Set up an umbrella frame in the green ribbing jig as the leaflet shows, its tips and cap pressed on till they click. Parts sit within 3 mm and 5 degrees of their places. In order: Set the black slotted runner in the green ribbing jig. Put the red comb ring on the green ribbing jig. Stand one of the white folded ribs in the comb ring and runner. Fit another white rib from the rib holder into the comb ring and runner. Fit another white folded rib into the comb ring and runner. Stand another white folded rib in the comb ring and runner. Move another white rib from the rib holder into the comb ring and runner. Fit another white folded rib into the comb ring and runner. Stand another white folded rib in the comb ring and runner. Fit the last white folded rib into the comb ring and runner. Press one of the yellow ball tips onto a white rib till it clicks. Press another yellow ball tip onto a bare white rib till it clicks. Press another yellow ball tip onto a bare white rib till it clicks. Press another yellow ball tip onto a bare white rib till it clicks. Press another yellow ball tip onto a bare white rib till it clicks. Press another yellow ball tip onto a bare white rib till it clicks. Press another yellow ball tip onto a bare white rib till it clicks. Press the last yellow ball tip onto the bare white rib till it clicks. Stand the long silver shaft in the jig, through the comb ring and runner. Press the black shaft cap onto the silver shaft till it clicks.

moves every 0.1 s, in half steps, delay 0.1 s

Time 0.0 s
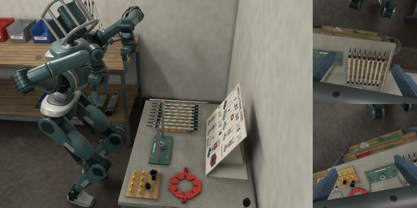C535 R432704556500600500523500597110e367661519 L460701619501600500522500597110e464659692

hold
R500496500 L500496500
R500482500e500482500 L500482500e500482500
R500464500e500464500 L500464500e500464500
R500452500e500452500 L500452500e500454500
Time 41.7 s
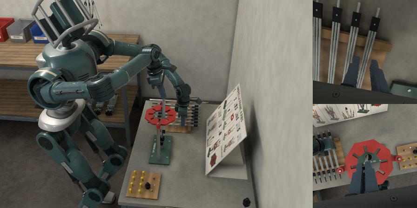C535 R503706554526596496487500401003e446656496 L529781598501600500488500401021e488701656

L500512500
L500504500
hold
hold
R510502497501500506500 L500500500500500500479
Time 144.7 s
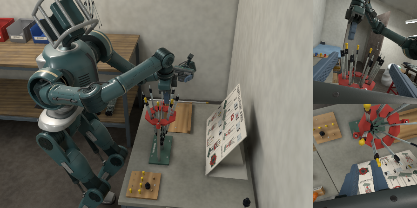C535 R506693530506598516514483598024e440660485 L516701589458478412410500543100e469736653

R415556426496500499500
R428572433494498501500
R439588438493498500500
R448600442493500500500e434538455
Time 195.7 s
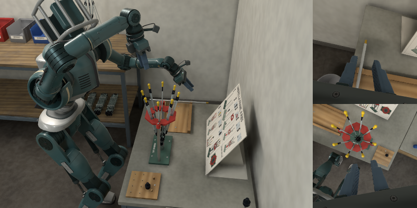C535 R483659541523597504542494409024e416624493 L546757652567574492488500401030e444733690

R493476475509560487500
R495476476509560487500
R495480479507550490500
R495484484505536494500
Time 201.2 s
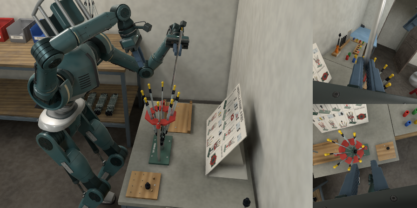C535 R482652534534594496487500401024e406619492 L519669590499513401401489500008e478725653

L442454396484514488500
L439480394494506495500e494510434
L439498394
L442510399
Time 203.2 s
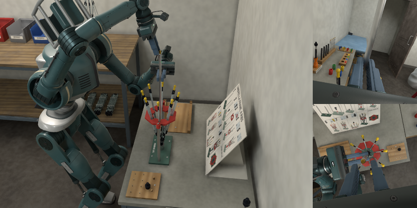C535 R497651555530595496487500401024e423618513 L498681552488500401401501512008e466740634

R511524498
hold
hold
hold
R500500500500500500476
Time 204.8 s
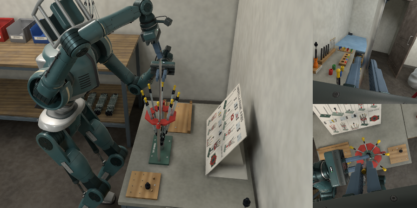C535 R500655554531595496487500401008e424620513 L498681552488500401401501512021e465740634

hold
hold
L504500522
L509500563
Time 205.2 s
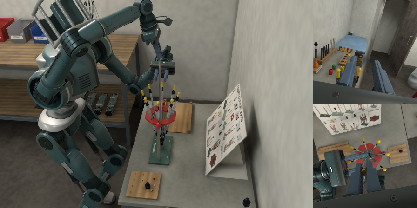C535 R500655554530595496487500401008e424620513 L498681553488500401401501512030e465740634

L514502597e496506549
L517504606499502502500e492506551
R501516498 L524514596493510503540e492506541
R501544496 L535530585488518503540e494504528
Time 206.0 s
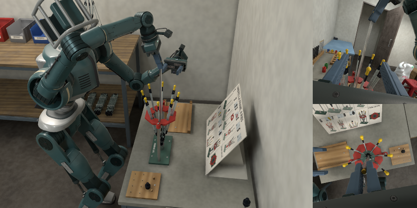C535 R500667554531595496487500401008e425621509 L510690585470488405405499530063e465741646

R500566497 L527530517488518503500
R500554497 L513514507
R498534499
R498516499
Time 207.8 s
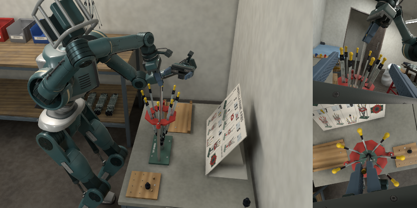C535 R500688555530595497488501401008e429626506 L516697589458478412410500543100e469737644

R498528499e500500500
R498540499501500498500
R497544500
R498542499
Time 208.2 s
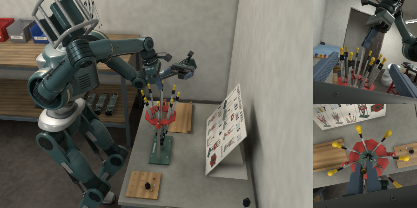C535 R500693555531595497488501401008e430626506 L516697589458478412410500543100e469737644

R500536500
R500528500
R500522500
R500512500
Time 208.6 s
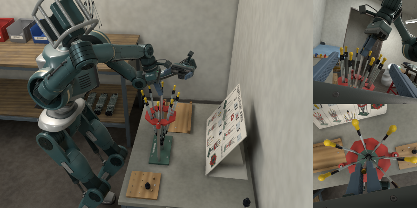C535 R500702555531595497487501401008e432628506 L516697589458478412410500543100e469737644

hold
hold
R500502500 L500502500
hold
L500500500
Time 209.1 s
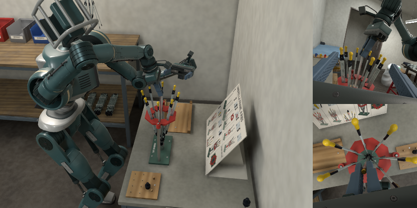C535 R500702555531595497487501401008e432629506 L516697589458478412410500543100e469737644

R500500500500500500517
hold
hold
hold
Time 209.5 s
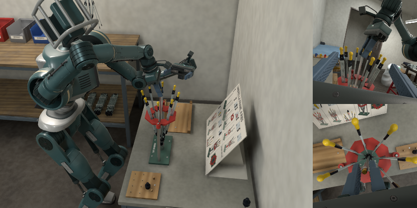C535 R500702555531595497488501401022e432628506 L516697589458478412410500543100e469737644

R500492500
R500450497
R498410489500500503500
R487410456501500506500
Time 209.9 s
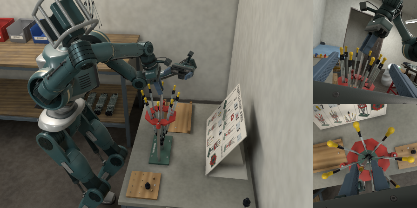C535 R500695554531595497487501401025e431628505 L516697589458478412410500543100e469737644

R477440419500500507500
R471466393501500508500e449500431
R468482383501502508500
R468494383500502510500
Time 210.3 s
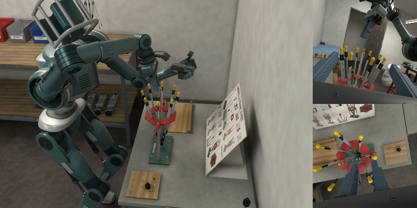C535 R495684537526596498488502401025e422626495 L516697589458478412410500543100e469737644

R467508385499500512500
R471532390501500513500
R474558402502500511500
R482586423500500510500e488552449
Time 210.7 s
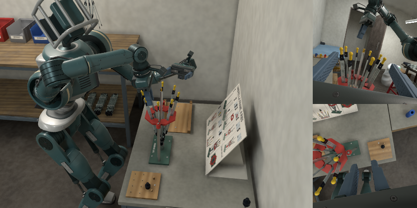C535 R489688513519598499487501401025e413632481 L516697589458478412410500543100e469737644

R488602442500500510500e502556457
R490616459500500510500e511562464
R493618468500500507500e516566467
R494618474500500507500e519564474
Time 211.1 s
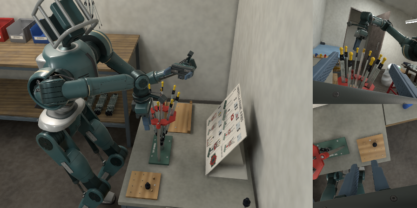C535 R486710501512599499487501401025e412643471 L516697589458478412410500543100e469737644

R496616475501500508500e519568477
R494620474501500508500e518566481
R494618474500500507500
R496618475500500507500e519564491
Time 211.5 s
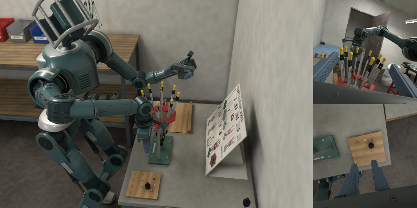C535 R485735496506600500487500401025e416658466 L516697589458478412410500543100e469737644

R496618478501500506500e517568493
R495620476501500506500
R495616479501500506500
R498600489
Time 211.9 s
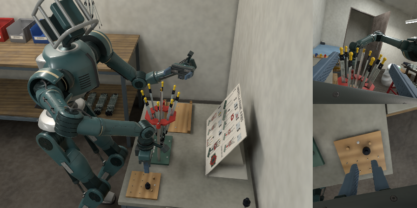C535 R484760490501600500487500401025e421671465 L516697589458478412410500543100e469737644

R501574496
R500540500
R500512500
hold
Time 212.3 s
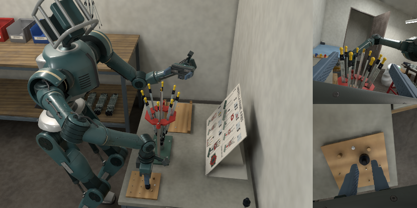C535 R484773489500600500487500401025e425679466 L516697589458478412410500543100e469737644

hold
hold
R500512500
R499528502
R499536502500498500500e502532501 Le498500499
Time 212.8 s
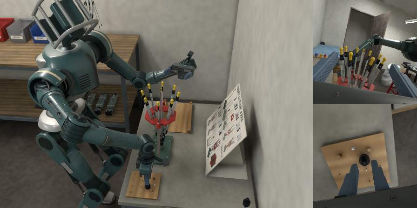C535 R484775489500600500487500401025e425680466 L516697589458478412410500543100e469737644

R500532503e502534501
R500520500e503518502
hold
hold
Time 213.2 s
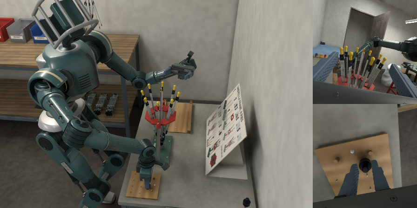C535 R484780490500600500487500401025e425685467 L516697589458478412410500543100e469737644

hold
R500500500500500500474
hold
hold
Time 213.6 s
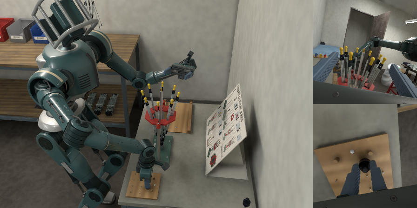C535 R484780490500600500487500401016e425685467 L516697589458478412410500543100e469737644

hold
hold
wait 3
R500480500
R500454500
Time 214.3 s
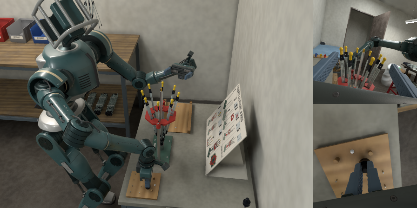C535 R484780490500600500487500401010e425685467 L516697589458478412410500543100e469737644

R503420507
R502398514
R505382521
R505376524
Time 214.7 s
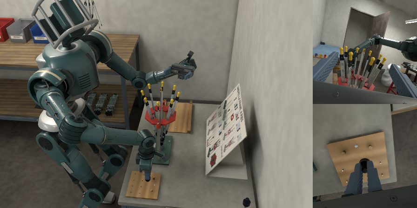C535 R484766491500600500487500401010e422678465 L516697589458478412410500543100e469737644

R508374526502502501500e492442504
R506378526
R507376527
R507376527
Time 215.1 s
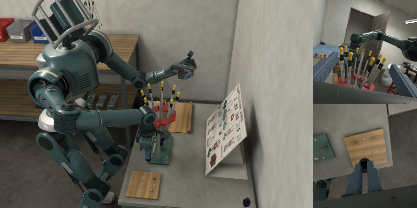C535 R485743496500600501487501401010e420666465 L516697589458478412410500543100e469737644

R508374526
R506378526
R508378533e509446529
R512382541e516442539
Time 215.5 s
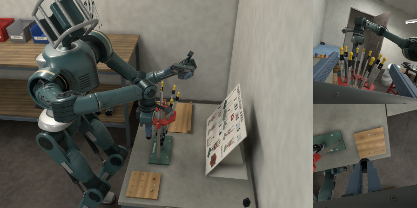C535 R487713502500600501487501401010e420656468 L516697589458478412410500543100e469737644

R517392559
R518406577
R522428595
R526446608
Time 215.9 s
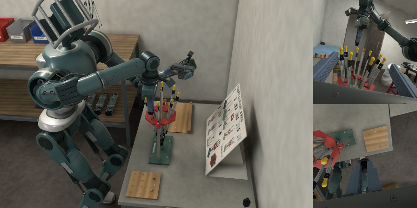C535 R489690514500600501487501401010e425645478 L516697589458478412410500543100e469737644

R529466617
R530478623
R528486622e546482593
R527492613
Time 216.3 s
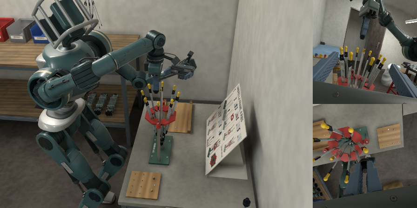C535 R495681538499600501487501401010e436640495 L516697589458478412410500543100e469737644

R518504575
R508516530
R502514504
hold
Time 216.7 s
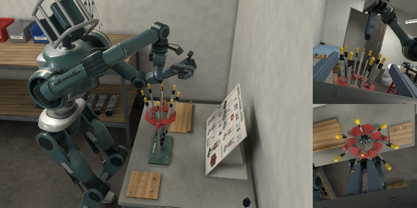C535 R499682554499600501487501401010e442639508 L516697589458478412410500543100e469737644

hold
hold
R503514502
R505528506
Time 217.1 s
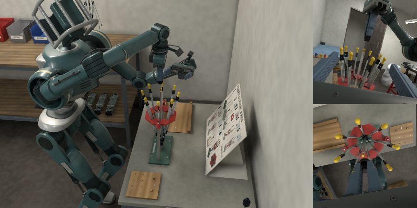C535 R499682555500600502487501401010e442639507 L516697589458478412410500543100e469737644

R505534506
R505530504
R502528501
R500524500
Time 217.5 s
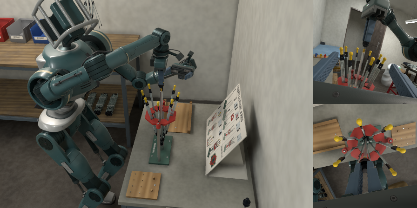C535 R500688556499600501487501401010e443641507 L516697589458478412410500543100e469737644

R498514499
hold
R500500500
hold
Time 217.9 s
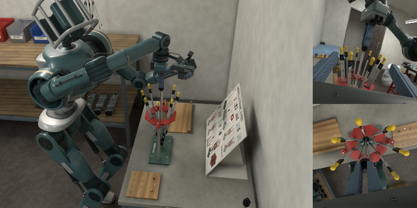C535 R500692556500600501487501401010e444643506 L516697589458478412410500543100e469737644

hold
R498500496
R496504492
R496512492
R498522496
R501526498
